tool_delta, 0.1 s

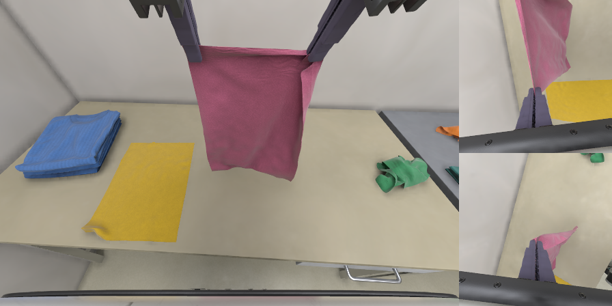R 151 109 321, 2 87 50, 12 49 -86, 3. L -63 115 333, 4 87 49, -4 49 -87, 2. Base. Head 0 50. Camera 1367, 0 77 64, 100 0 0

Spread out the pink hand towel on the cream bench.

R500500500500501500502 L499499496501498501498 B500500500
